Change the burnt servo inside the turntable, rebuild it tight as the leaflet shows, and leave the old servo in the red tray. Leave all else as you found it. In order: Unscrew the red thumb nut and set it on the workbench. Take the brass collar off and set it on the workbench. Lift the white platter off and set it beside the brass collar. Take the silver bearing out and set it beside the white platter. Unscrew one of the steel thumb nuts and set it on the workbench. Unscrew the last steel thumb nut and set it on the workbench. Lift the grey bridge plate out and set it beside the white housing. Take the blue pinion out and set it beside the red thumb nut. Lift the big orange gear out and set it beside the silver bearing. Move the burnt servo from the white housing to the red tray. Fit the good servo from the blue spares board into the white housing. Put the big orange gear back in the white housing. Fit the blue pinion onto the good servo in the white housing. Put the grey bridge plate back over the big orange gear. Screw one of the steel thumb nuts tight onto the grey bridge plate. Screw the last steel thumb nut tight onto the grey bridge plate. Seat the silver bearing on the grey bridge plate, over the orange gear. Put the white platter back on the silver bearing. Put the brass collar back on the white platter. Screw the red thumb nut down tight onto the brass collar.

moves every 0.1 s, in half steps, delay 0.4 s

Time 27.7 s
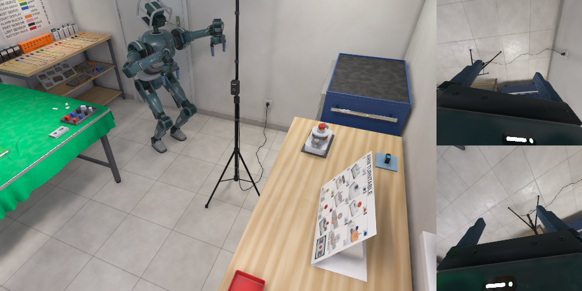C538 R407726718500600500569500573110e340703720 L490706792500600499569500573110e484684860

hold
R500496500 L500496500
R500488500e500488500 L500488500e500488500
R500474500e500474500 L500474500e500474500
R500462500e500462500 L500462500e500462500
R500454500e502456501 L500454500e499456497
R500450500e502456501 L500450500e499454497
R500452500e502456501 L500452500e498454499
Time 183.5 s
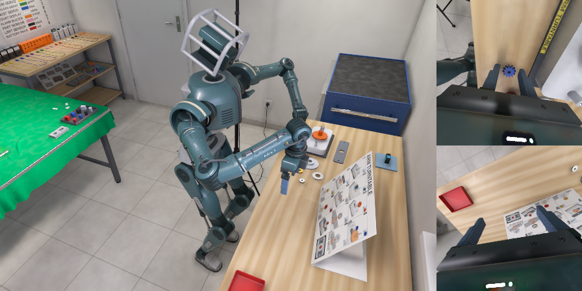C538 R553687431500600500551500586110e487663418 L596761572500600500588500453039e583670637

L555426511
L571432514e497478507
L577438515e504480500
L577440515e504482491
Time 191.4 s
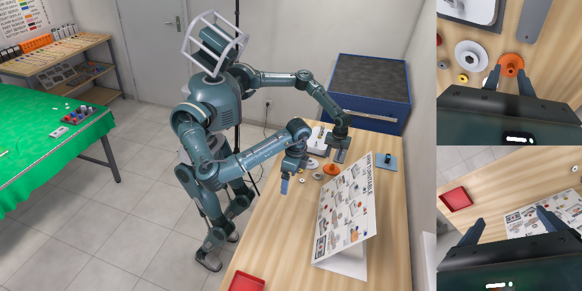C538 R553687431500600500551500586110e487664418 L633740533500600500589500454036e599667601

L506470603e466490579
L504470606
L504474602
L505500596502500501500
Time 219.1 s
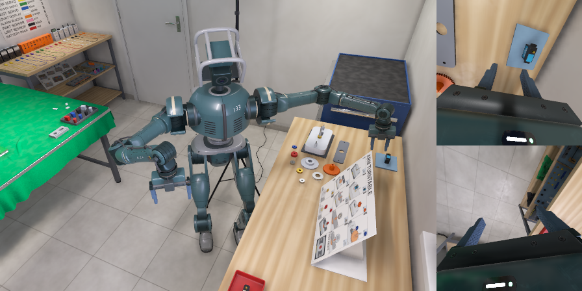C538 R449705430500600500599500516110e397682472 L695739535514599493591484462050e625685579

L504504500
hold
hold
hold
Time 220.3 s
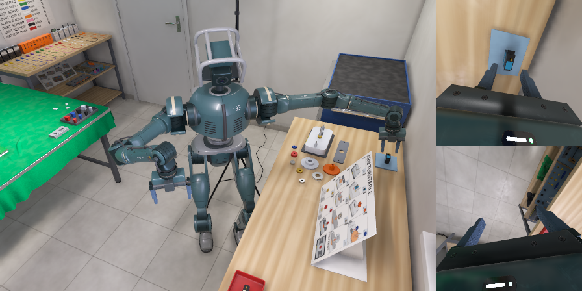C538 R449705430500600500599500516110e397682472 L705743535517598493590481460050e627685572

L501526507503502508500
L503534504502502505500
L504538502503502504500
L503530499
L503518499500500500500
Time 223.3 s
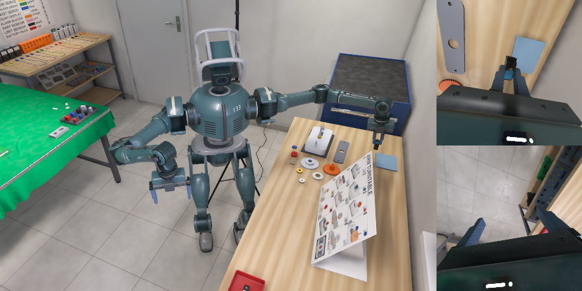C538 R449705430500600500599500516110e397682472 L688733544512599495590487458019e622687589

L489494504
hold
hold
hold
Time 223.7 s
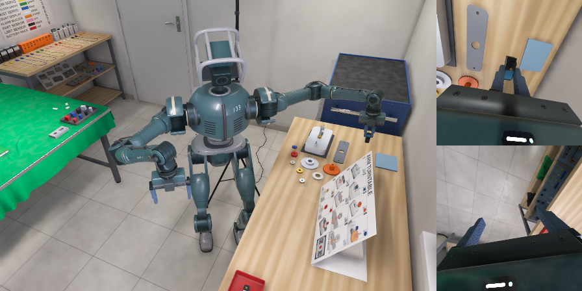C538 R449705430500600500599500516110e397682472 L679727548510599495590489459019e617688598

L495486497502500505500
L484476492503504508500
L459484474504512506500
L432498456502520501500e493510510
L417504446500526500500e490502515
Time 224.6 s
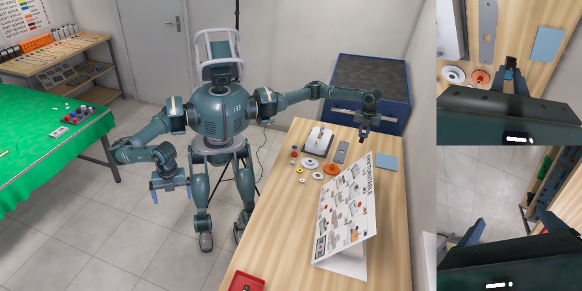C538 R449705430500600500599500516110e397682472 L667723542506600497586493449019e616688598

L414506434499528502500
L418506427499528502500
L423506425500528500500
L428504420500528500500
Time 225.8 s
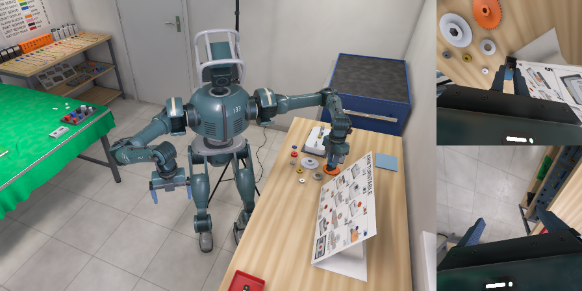C538 R449705430500600500599500516110e397683472 L614727491503600495535494407019e628684567

L486506478
L494504490
L498502499498502499500
hold
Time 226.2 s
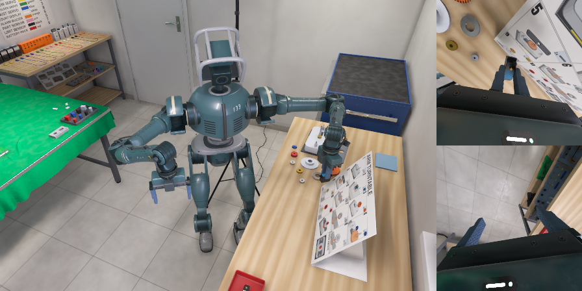C538 R449705430500600500599500516110e397682472 L605728479502600494522494403019e629683554

L502498501500500500500
hold
hold
R500490500e500502500 L500490500e500484500
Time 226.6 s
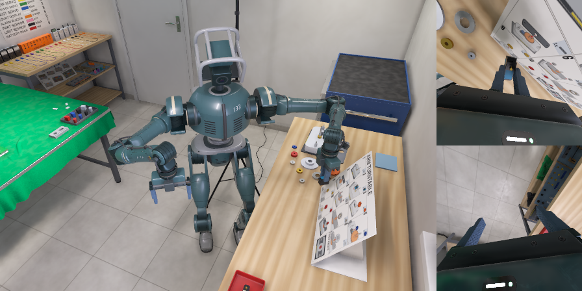C538 R449705430500600500599500516110e397682472 L604729477502600493520493402019e629683551

R500474500e500476500 L500476500e500468500
R500460500e499456502 L500460500e500458500
R500450500e500450500 L499450502e500454500
R500446500e501452498 L500446500e500456500
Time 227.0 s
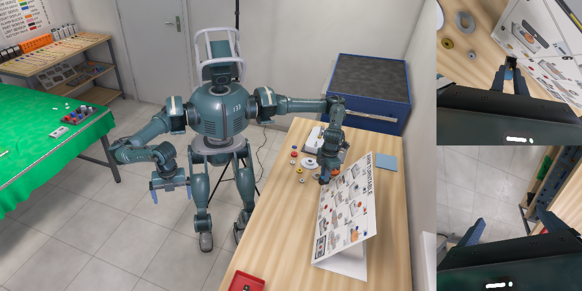C538 R449704430500600500599500516110e397682472 L604728477501600494521494402019e629682551

R500452500e500456500 L500452500e500458500
R499458502e500458500 L500458500e500458500
R499464502e500462500 L500464500e500460500
R500474500e497470501 L500474500e500466500
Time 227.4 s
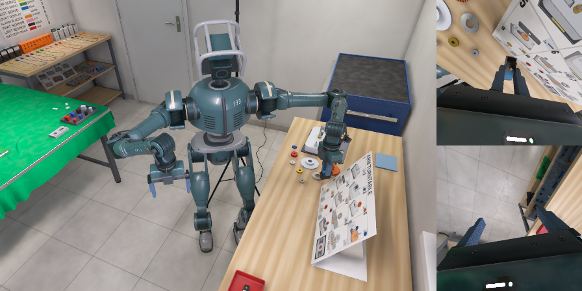C538 R449693430500600500599500516110e398672472 L604717477501600493521493402019e628672551

Re497482501 L500486500e499478502
hold
L500500500
hold
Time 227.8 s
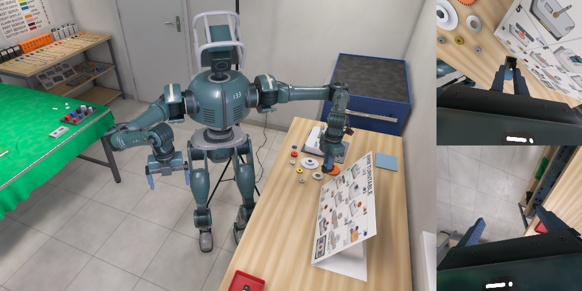C538 R449686430500600500599500516110e397665472 L604710477501600494521493402019e628665551

hold
hold
B501499506
B501498516
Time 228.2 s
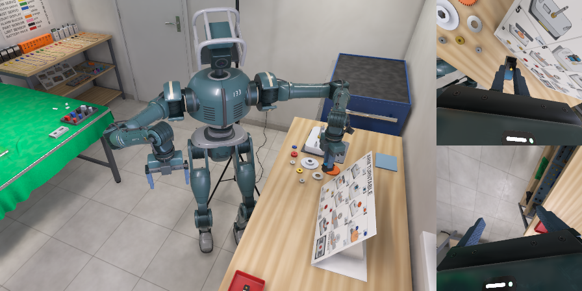C538 R449686430500600500599500516110e397663472 L604709477501600494521493402019e629663551

B501496527
B501495537
B502494547
B502493555
B503492562
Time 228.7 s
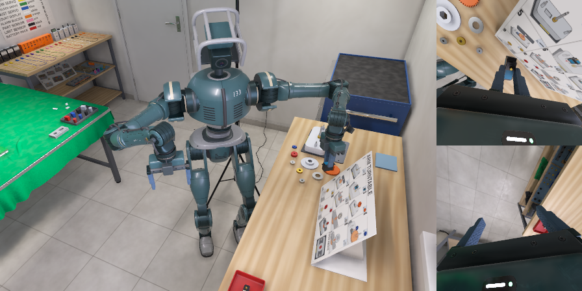C538 R453686429500600500598500519110e400663468 L606709480502600494524493403019e628663557

B503491568
B503490572
B503490575
B504490579
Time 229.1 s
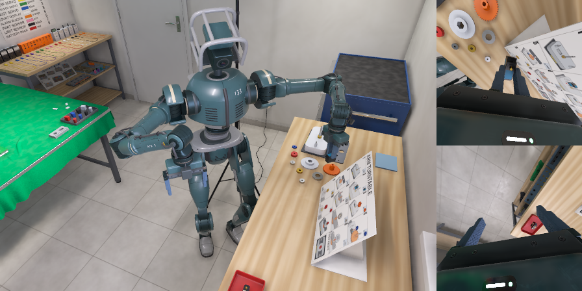C538 R468685424500600500595500531110e409663457 L613709494502600494536493407019e625663571

B504490579
B504489578
B503490575
B503491571
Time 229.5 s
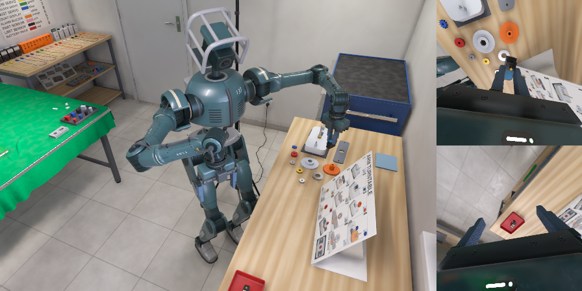C538 R498685419500600500584500554110e436663435 L621709523504600495558493419019e612663604

B503492565
B503492558
B502493552
B502494543
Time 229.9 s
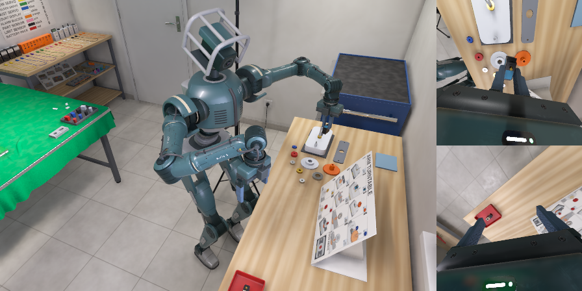C538 R527685422500600500569500572110e463663423 L622709552505600496575493434019e595663629

B501496532
B501497522
B500498512
hold
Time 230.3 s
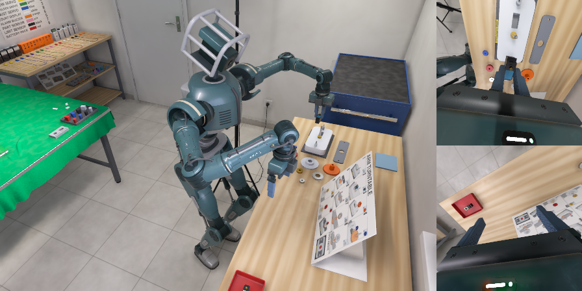C538 R545685427499600500557500582110e479663419 L619709571506600496584493447019e583663640

hold
hold
hold
L507500503
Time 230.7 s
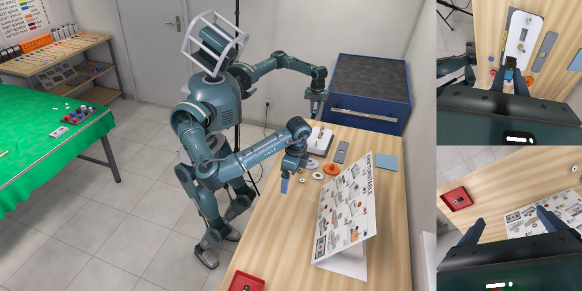C538 R553685431499600500551500586110e488663418 L617709580506600497588493453019e575663646

L518502509
L540520519
L559540529500498500500
L563558531
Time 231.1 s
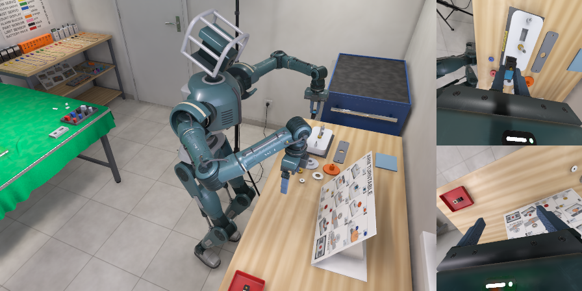C538 R553685431500600500551500586110e487663418 L617709579506600497588493453019e575663646

L559568529
L545578522
L527584513501498498500
L513576506
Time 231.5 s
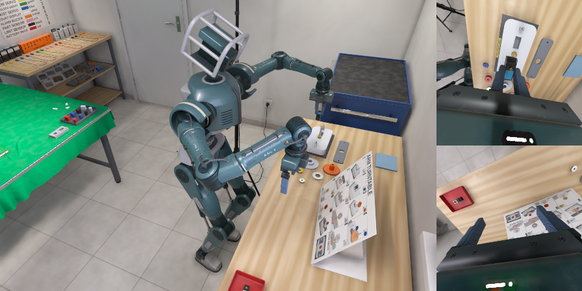C538 R553685431500600500551500586110e487663418 L628717585505600497589494454019e577664644

L504558502
L500540500
L500524500
L500512500
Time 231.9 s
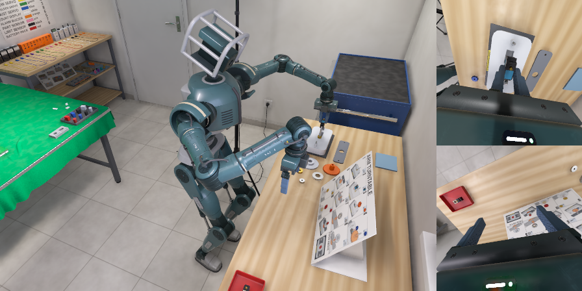C538 R553685431500600500551500586110e487663418 L635734588506600497589494455019e579667642

hold
L498500499
hold
hold
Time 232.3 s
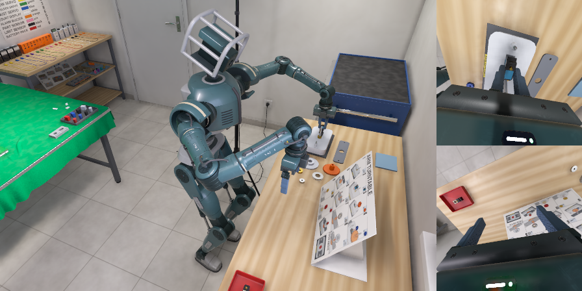C538 R553685431500600500551500586110e487663418 L635740588506600497589493455019e579669641

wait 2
L503506499
L503514499
L501516498
L500512500
hold
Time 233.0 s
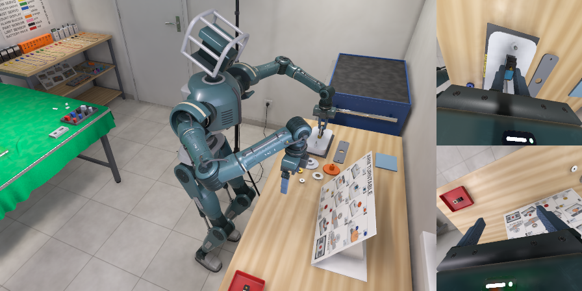C538 R553685431500600500551500586110e487663418 L635741588506600497589493455019e580669641

hold
L500500500500500500500
hold
L500502500
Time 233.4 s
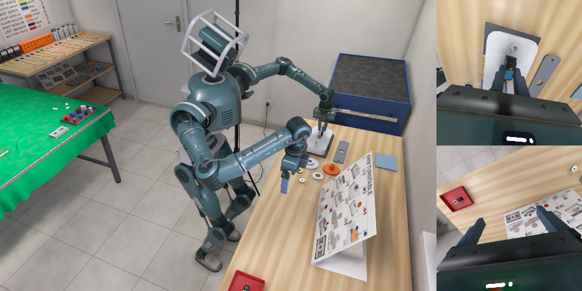C538 R553685431500600500551500586110e487663418 L635743588506600497589493455019e580670640

L500510500
L500518500
L500522500
L500520500
L500514500
L500508500e504496495
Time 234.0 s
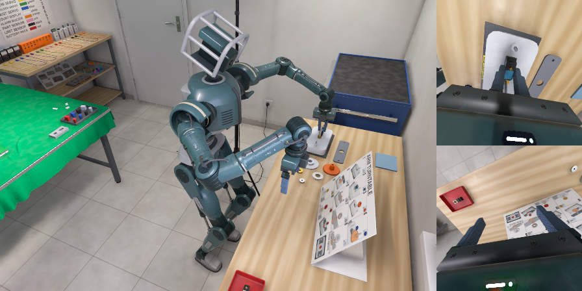C538 R553685431500600500551500586110e487663418 L635744588506600497589493455019e580670640

L499506502
hold
hold
hold
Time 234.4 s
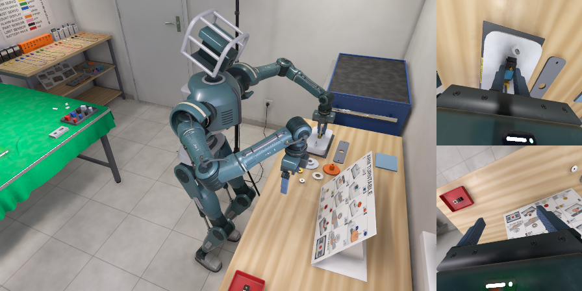C538 R553685431500600500551500586110e487663418 L635749588506600497589494455019e581671639

hold
L502500501500500500518
hold
hold
hold
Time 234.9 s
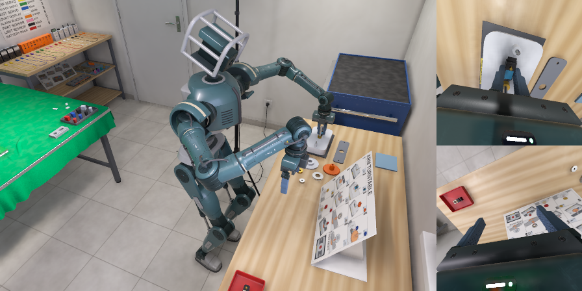C538 R553685431500600500551500586110e487663418 L635749588506600497589493455019e581670639

hold
hold
L497480501503500508500
L496458500505500512500
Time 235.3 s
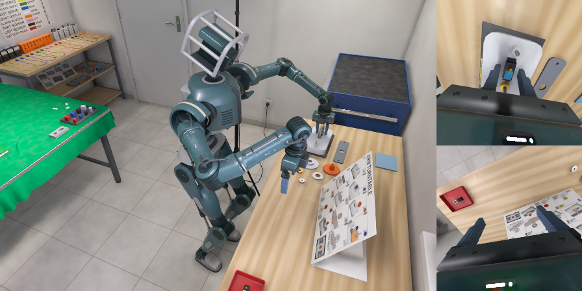C538 R553685431500600500551500586110e487663418 L636749588506600497589493455037e581670639

L500438500505500509500
L500422500
L501412494
L499416479
L498448445
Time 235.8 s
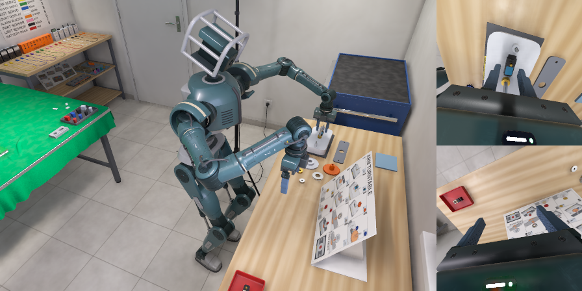C538 R553685431500600500551500586110e487663418 L635741588500600500589500455037e582669639

L497486414e536494453
L496516403e540498440
L495530400
L494538402
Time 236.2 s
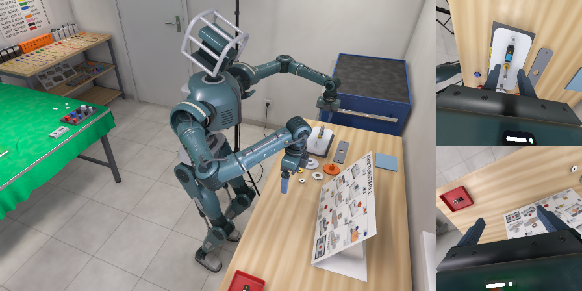C538 R553685431500600500551500586110e487663418 L635725583500600500589500455037e583666637

L494540402
L494538402
L494536403499502497500
L494538402e521516417
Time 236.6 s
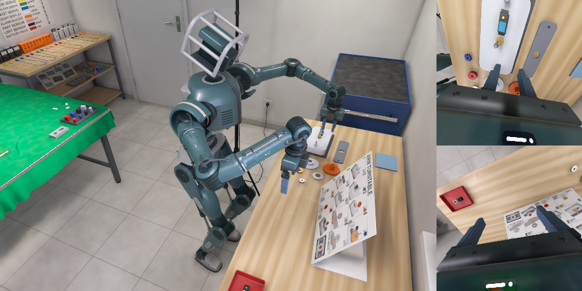C538 R553685431500600500551500586110e487663418 L634730561499600500589501455037e592667623

L495536404e516512412
L496530416
L496526431
L498524459
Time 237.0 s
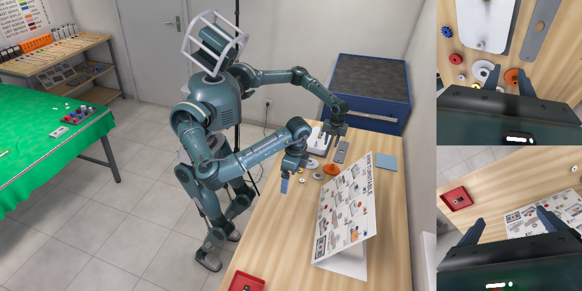C538 R553685431500600500551500586110e487663418 L632739539500600500589500454037e597671605

L499518484
L500512496
hold
hold
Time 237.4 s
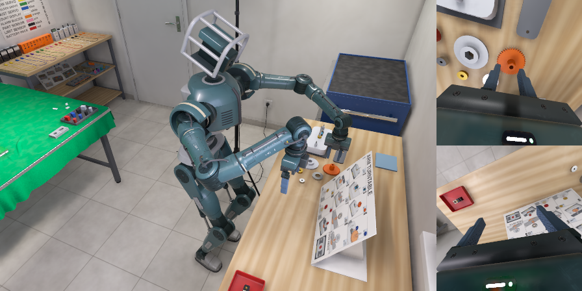C538 R553685431500600500551500586110e487663418 L632745524500600500589500454037e598675590

hold
hold
hold
L502510501
L503522499
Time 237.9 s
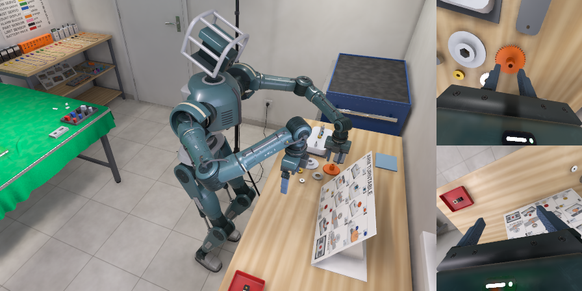C538 R553685431500600500551500586110e487663418 L632746524500600500589500454037e598676590

L503528499
L503528499
L502522501
L500514500
L500506500
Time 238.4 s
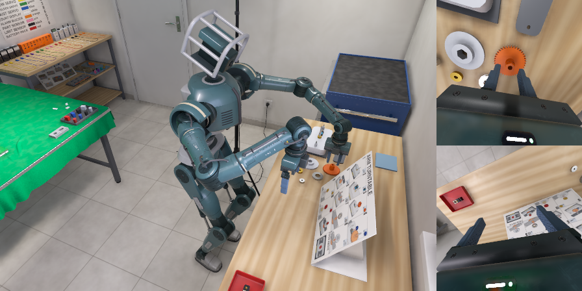C538 R553685431500600500551500586110e487663418 L632750524500600500589500454037e598678589

hold
hold
L500500500500500500463
hold
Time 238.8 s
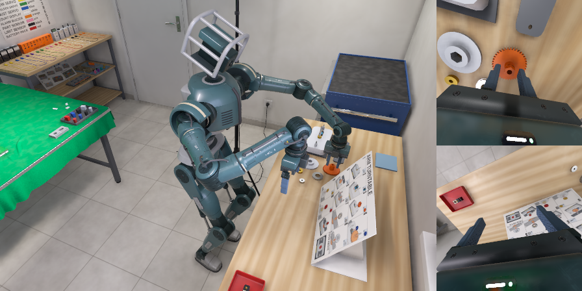C538 R553685431500600500551500586110e487663418 L632753524500600500589500454037e598679588

hold
hold
hold
hold
hold
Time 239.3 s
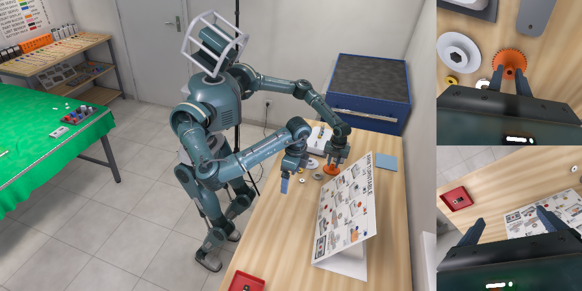C538 R553685431500600500551500586110e487663418 L632753524500600500589500454020e598679588

hold
L501482503
L500462509
L499444533
L499434562
L498436581e496464581
L498442590501500503500e488462590
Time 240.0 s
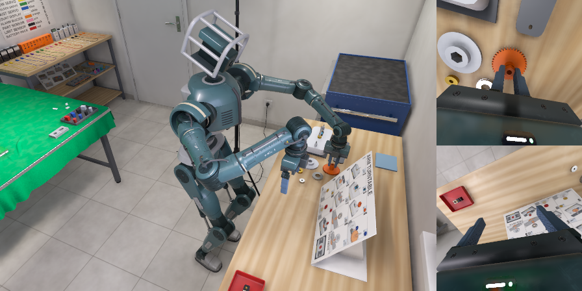C538 R553685431500600500551500586110e487663418 L632751524500600500589500454019e598678590

L497444594
L497444594
L496442596
L497444594
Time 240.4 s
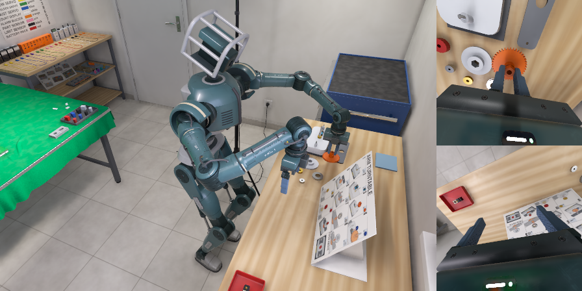C538 R553685431500600500551500586110e487663418 L632737538501600500589499454019e597670607

L497446592
L498450590
L498478572
L499508553
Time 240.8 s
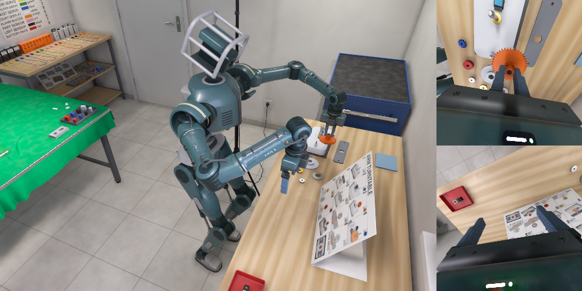C538 R553685431500600500551500586110e488663418 L631725559500600500589500454019e591666625

L499522529e488498516
L500522509500502500500
L500514500
L501506498500500500500
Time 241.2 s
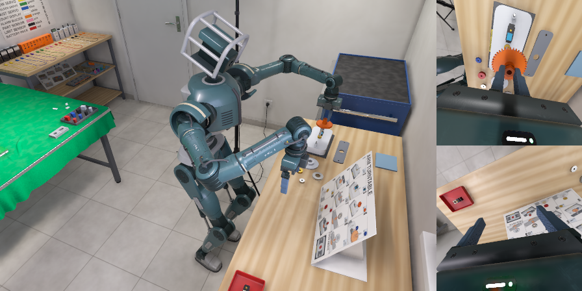C538 R553685431500600500551500586110e488663418 L631718577500600500589500454019e583665636

L501502498
hold
hold
hold
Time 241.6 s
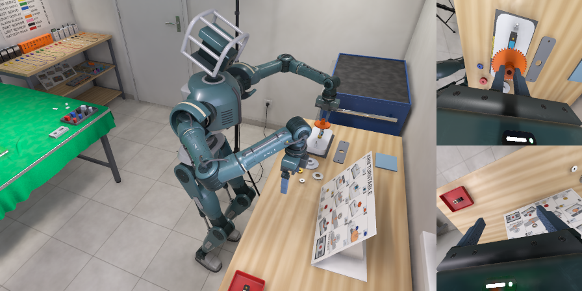C538 R553686431500600500551500586110e487663418 L631722579500600500588500453019e583664637

hold
L497506501
L497514501
L497516501
L500514500
L500510500
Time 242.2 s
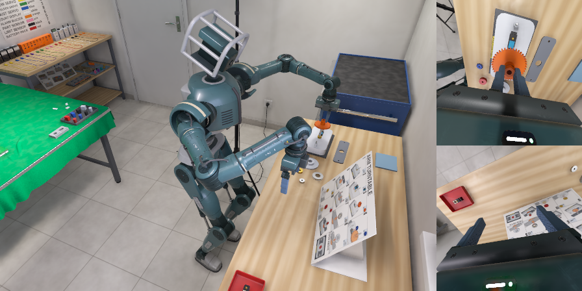C538 R553685431500600500551500586110e487663418 L631722579500600500588500453019e583665637

L500508500
L500506500
hold
hold
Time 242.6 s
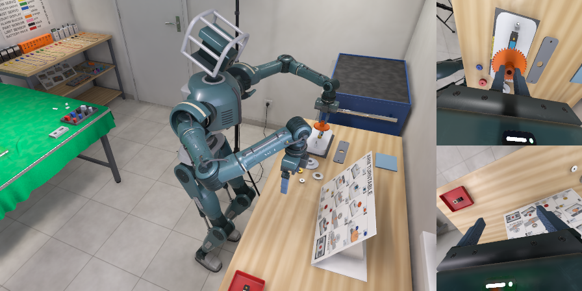C538 R553685431500600500551500586110e487663418 L630725579500600500588500453019e583665637

hold
L500514500
L500528500
L500540500
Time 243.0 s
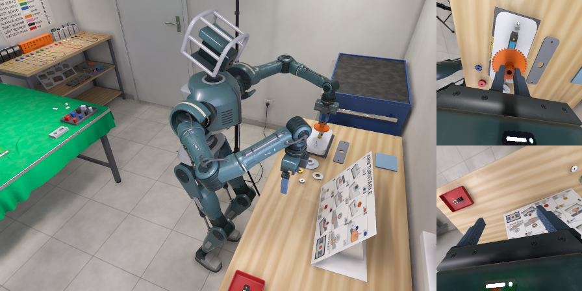C538 R553685431500600500551500586110e487663418 L630726579500600500588500453019e583666637

L498544499
L500540500
L500534500
L500524500
L498514499
